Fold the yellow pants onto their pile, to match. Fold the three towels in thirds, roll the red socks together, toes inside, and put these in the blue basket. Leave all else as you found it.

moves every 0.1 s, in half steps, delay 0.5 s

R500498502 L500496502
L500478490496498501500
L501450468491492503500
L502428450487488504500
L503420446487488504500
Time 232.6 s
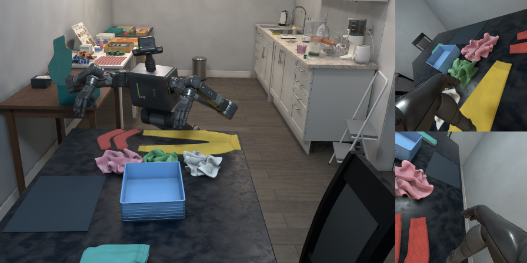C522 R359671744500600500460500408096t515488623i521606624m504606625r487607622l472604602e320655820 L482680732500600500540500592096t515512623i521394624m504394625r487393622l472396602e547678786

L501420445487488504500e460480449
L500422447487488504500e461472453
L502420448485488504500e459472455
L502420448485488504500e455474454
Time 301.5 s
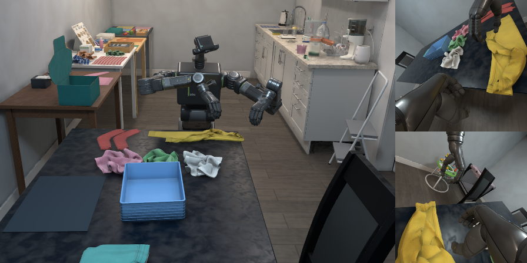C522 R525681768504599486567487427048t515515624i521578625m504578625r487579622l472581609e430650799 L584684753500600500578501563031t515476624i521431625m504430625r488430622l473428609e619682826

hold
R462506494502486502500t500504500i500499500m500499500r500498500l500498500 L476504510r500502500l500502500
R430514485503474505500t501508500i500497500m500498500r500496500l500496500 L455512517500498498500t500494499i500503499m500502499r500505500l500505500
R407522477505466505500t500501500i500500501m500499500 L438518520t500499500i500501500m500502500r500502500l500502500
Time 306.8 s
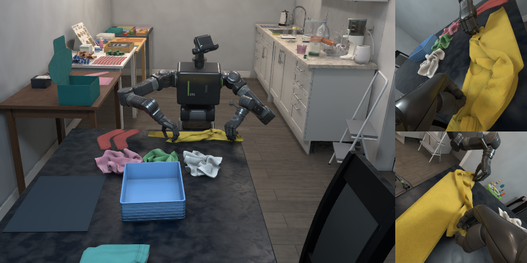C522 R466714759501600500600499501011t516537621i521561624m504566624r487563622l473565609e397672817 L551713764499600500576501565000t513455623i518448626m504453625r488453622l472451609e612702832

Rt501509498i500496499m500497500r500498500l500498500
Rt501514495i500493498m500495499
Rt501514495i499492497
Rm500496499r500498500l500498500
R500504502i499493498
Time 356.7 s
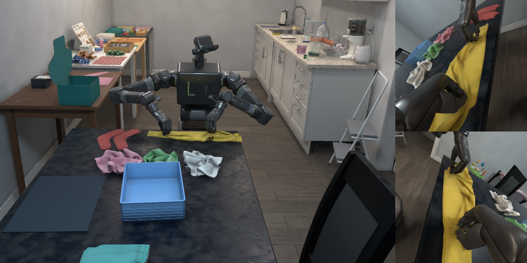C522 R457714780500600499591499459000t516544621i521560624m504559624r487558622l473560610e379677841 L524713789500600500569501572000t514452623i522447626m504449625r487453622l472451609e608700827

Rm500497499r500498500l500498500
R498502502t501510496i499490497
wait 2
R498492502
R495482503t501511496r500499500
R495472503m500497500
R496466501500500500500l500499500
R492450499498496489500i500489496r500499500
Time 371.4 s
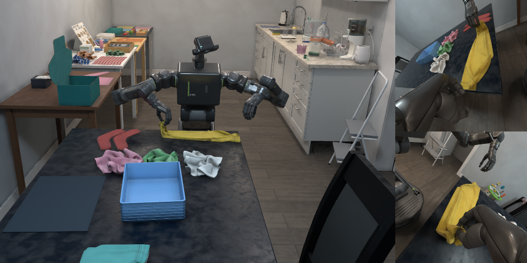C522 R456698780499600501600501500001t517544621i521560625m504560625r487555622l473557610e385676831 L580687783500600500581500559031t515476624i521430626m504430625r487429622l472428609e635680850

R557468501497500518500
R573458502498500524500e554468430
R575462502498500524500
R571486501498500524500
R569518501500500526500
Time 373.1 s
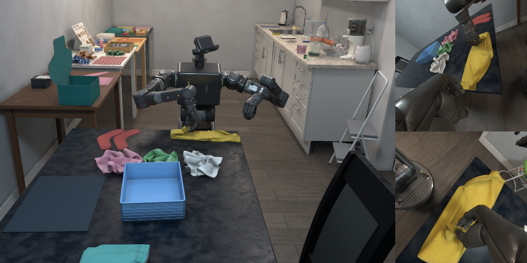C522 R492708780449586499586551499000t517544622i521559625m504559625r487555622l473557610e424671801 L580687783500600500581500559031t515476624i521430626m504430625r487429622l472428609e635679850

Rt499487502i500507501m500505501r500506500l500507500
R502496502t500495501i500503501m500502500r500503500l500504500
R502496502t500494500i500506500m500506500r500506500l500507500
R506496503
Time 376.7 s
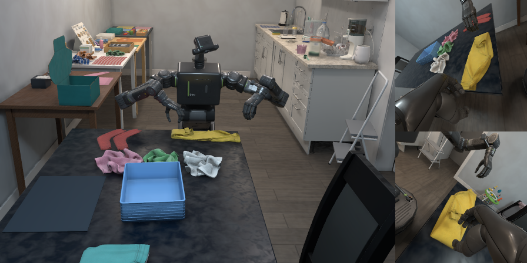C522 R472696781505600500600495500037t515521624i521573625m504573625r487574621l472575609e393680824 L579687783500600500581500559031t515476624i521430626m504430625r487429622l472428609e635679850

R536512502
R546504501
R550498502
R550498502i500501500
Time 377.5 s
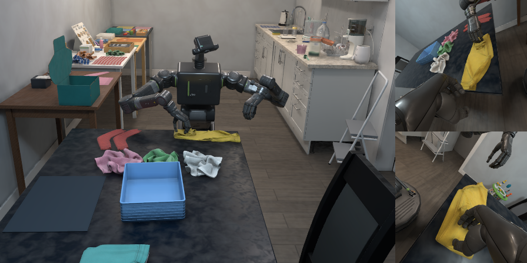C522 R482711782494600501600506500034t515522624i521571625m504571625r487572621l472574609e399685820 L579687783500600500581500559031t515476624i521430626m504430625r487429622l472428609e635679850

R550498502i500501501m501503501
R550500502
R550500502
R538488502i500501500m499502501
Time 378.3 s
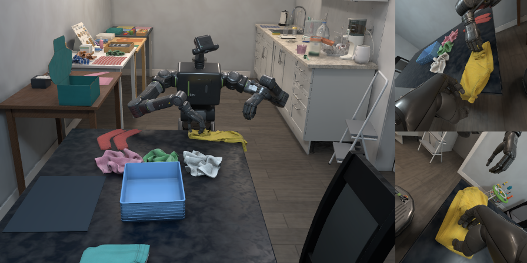C522 R503711783494600501600506500035t515522624i521572626m505572625r487572621l472574609e415687810 L580687783500600500581500559031t515476624i521430626m504430625r487429622l472428609e635679850

R446470497499500494500
R419490497501500494500m500500499
R410494495501500494500
R410496495501500494500t500499500i500501500r500501500l500501500
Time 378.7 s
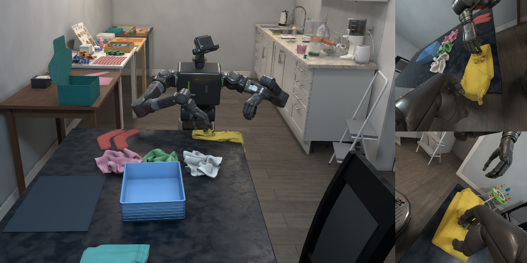C522 R508706782497600501600503500036t515522624i521573626m504574626r487572621l472574609e419685807 L580687783500600500581500559031t515476624i521430626m504430625r487429622l472428609e635679850

R412496496501500494500m500501500
R412496496501500494500t500498500m500501500r500501500l500501500
R412494496499500494500t500499500
R430494497499500496500
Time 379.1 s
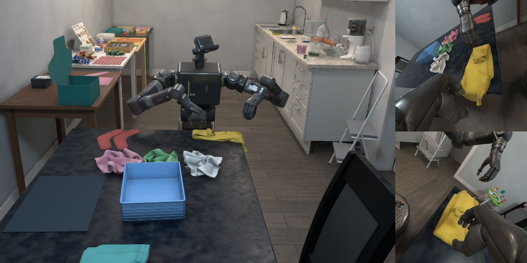C522 R500699782502600500600498500036t515521624i521572625m504572626r487573621l472575609e411682810 L580687783500600500581500559031t515476624i521430626m504430625r487429622l472428609e635679851

R464498500500500498500
hold
hold
hold
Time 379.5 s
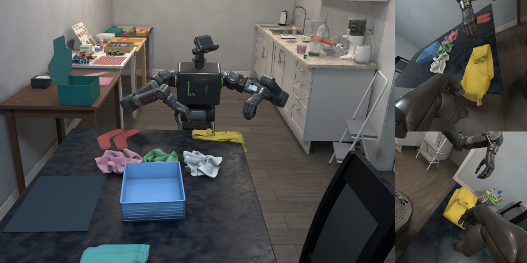C522 R482699780506600501600494499038t515520624i521573625m504573625r487574621l472576609e399683819 L580687783500600500581500559031t515476624i521430626m504430625r487429622l472428609e635679851

hold
R498498502
hold
hold
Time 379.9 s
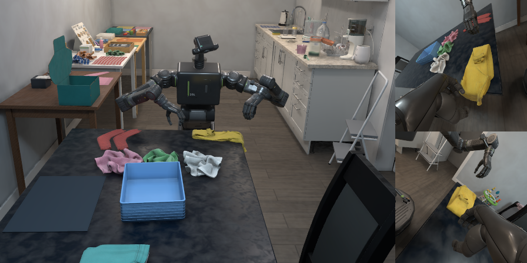C522 R473698780508600501600492500039t515520624i521573625m504574625r487574621l472576609e393683825 L579687783500600500581500559031t515476624i521430626m504430625r487429622l472428609e635679851

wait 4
R532502503499500496500t500499500i500501500m500501500r500501500l500501500
R562508504499500492500e528512476
R582512505499500492500e537516470
R580510505499500492500i500501500m500501500e539516470
R582508505499500492500
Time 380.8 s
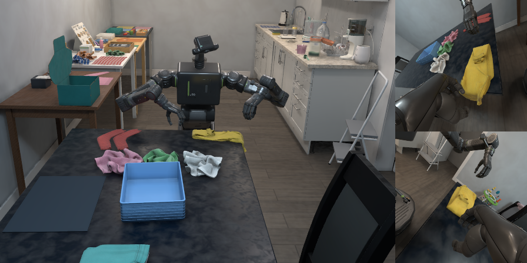C522 R473698780508600501600492500039t515520624i521573625m504574625r487574621l472576609e393683824 L579687783500600500581500559031t515476624i521430626m504430625r487429622l472428609e635679851

R578512507499500492500
R556532505499500494500
R530552503
R510552502
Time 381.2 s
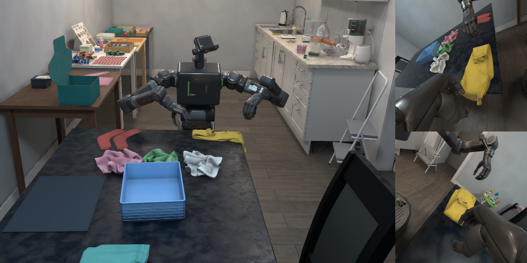C522 R483700780512599501599488500040t515519624i521574625m504575625r487575621l472577609e398685821 L580687783500600500581500559031t515476624i521430626m504430625r487429622l472428609e635679850

R502536502
R498516502
R498506502
hold
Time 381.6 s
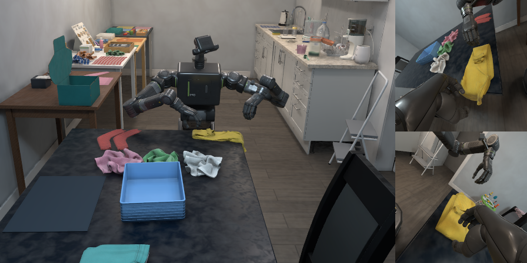C522 R498704781517599500599483500041t515519624i521575625m504575625r487575621l472577609e406689816 L580687783500600500581500559031t515476624i521430626m504430625r487429622l472428609e635680850

hold
R498498502
hold
R496498501i500500501
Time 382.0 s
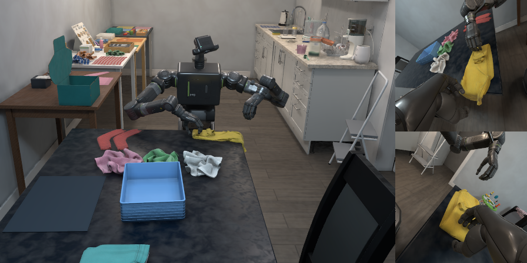C522 R500712781517599500599483500041t515519624i521575625m504575625r487575621l472577609e407694818 L580687783500600500581500559031t515476624i521430626m504430625r487429622l472428609e635680850

hold
R496498501
hold
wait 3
R500500502
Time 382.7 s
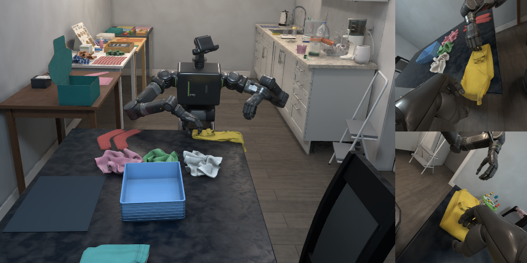C522 R499712781517599500599483500041t515519624i521575626m504575625r487575621l472577609e406694818 L580687783500600500581500559031t515476624i521430626m504430625r487429622l472428609e635680850

R500502502
R500504502i500500499
R500504502t500502500i500497499m500498500r500498500l500498500
R500504502t500503500m500499500r500494500l500494500
Rt501509499i500494500m500498500
Rt501515497i500491499m500497499
Rt501514497r500497500l501498500
R498502502t501514497i500490498m500495499r500497500l501497500
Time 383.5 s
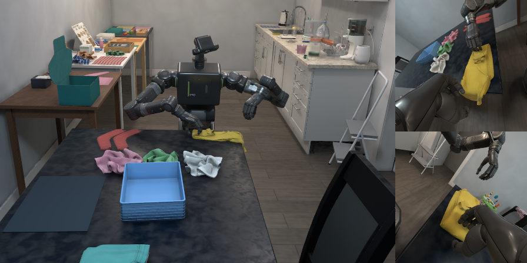C522 R500713781517599500599483500041t515519624i521575626m504575625r487575621l472577609e406694818 L580687783500600500581500559031t515476624i521430626m504430625r487429622l472428609e635680850

Rt500504500i500494499m500497500r500496500l500497500
R498504502t500500501r501496500l500496500
Rt499496502m500499501r501496500l500496500
Rt500495501i500498500r500496500
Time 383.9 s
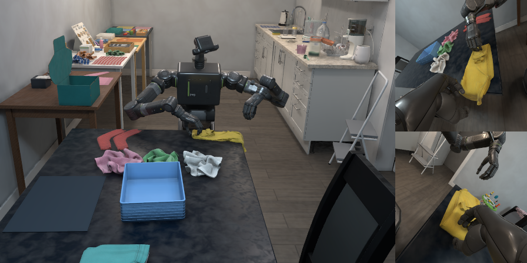C522 R500713781517598500598483500030t515527623i521571625m504573625r487570621l472571609e407694818 L580687783500600500581500559031t515476624i521430626m504430625r487429622l472428609e635680850

R496504501t500496501l500498500
Rt500497501l500498500
Rm500499500
Rt500506499i500495500m500498500
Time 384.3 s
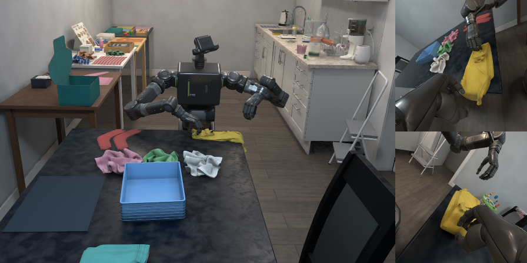C522 R500713781518598500598482500016t516536622i521565624m504568624r487566621l472567609e407694818 L580687783500600500581500559031t515476624i521430626m504430625r487429622l472428609e635680850

Rt501514496i499491498m500496499r500498500
Ri499491498m500496499l500499500
R496506501t501511496i499490497m500495499r500497500l500498500
Rt501510496i500490497m500495499
Ri500489497
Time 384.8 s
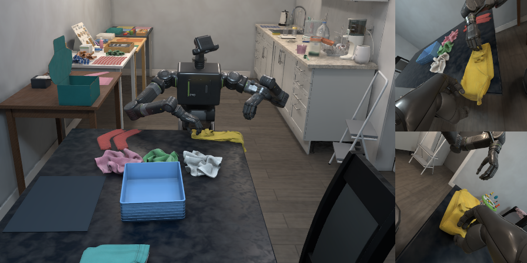C522 R500713781518598500598482500020t515531624i521565625m504568624r487563621l472564609e407694818 L580687783500600500581500559031t515476624i521430626m504430625r487429622l472428609e635680850

R496504501t501509497r500498500l500499500
Rt501509497i499489497m500496499l500499500
Rr500498500l500498500
Rt501510496i500488496m500496499r500498500
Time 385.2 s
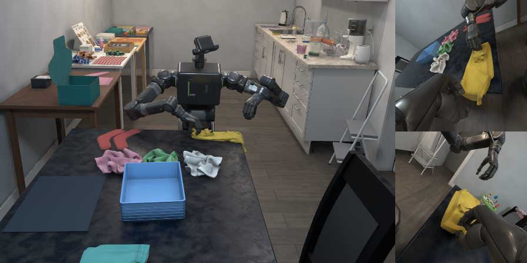C522 R500713781518598500598482500006t516542621i520562624m504564624r487561622l472562609e407694818 L580687783500600500581500559031t515476624i521430626m504430625r487429622l472428609e635680850

Rm500496499r501497500l500498500
hold
Ri499488496
Rt501511496m501496499
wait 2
Ri499487496m500495498l500499500
Rr500498500
hold
Rt501512495
Ri500487496
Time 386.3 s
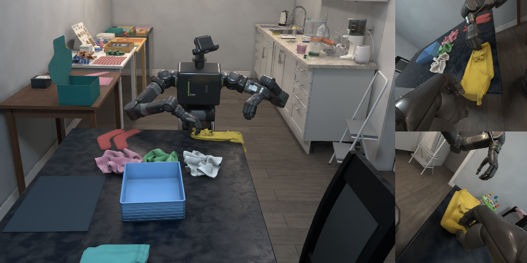C522 R500713781518598500598482500003t516543621i521561625m504561624r488558622l472558609e407694818 L580687783500600500581500559031t515476624i521430626m504430625r487429622l472428609e635680850

R492502501500500498500m500495499r500498499
R486492502501502492500
R475488502502502488500i499486496l500499500
R465490502500500486500t501513495m500495498r500498500
R457494501500500488500i499486495
R455496501500500490500t501514494m501495498r500498500l500499500
R456496499500500490500i500486495l500498500
R456496499500500490500m501495498
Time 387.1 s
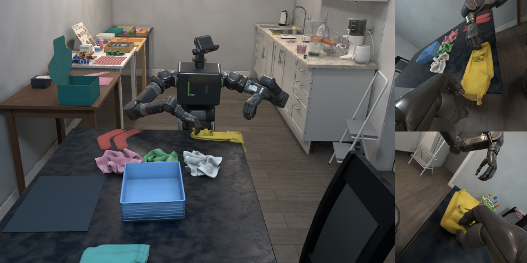C522 R499712781520598500598480500003t516543621i521560625m504560625r488556622l472558609e406695819 L580687783500600500581500559031t515476624i521430626m504430625r487429622l472428609e635680850

R453498501502500490500t501515494
R453496501500500490500
R462498500499500492500t501515494r500499500
Rm500494498
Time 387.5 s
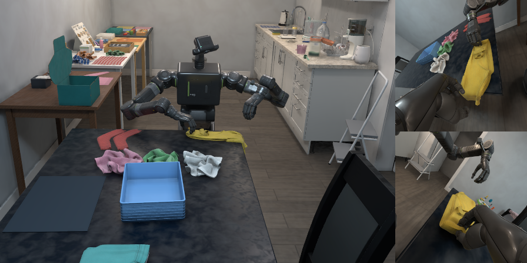C522 R492711781528596500596472499002t516542622i520559626m504559625r488555622l472557609e400696825 L579687783500600500581500559031t515476624i521430626m504430625r487429622l472428609e635680850

R494498501i499485495
hold
Rr500499500
Rt501516493l500499500
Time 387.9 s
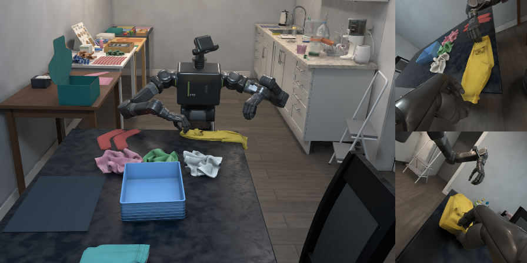C522 R484710780535594501594465499002t516542622i522559626m504559625r488554622l472555609e394697831 L580687783500600500581500559031t515476624i521430626m504430625r487429622l472428609e635680850

hold
hold
hold
Ri498485494
hold
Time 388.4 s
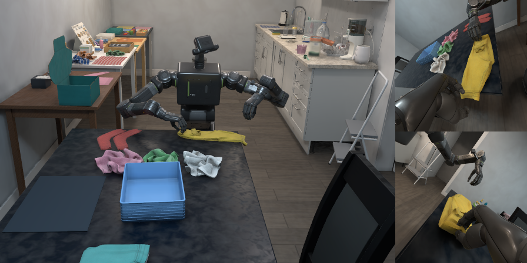C522 R481710780537593500593463499002t517542622i522559626m504558625r488553622l472554609e393697833 L579687783500600500581500559031t515476624i521430626m504430625r487429622l472428609e635680850

R510488502500500502500 L508498501500494502500t500501500i500499500m500499500r500499500l500499500
R528468503501500506500 L523498498499482504500
R544450501501500508500 L537496496501470506500t500502500i500498500m500498500r500499500l500498500
R548444502500500510500 L543496495501466506500i500499500m500499500
R548446502498500510500e532468451 L541498495501466506500t501502500i500498500m500498500r500498500
R548446502498500510500m500494498e535464449 L542498493501466506500i500499500m500499500
R554442503500500510500 L537498494501466508500t500502500i500498500m500498500r500498500l500498500
R568434503500500512500 L531502495503466509500t500502500
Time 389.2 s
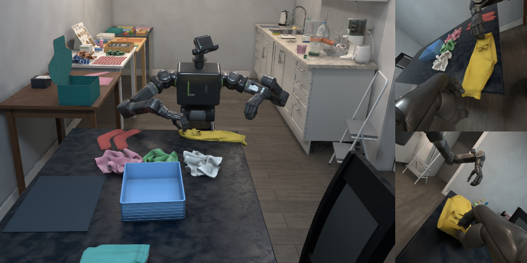C522 R484707780535594501594465499001t517542622i521559626m504558625r488553622l472554609e394696831 L582687783499600500576501565033t514477624i521429626m504429625r487429622l472427609e636679852

R579430503499500516500r500499500 L525504496503466509500t500503500i500498500m500498500r500498500l500497500
R583428501499500518500t501517493 L525504496503466509500
R581438501499500516500 L527504498502466511500t500503500i500497500m500497500r500497500l501497500
R577454502499502516500 L525504498504466511500m500498500
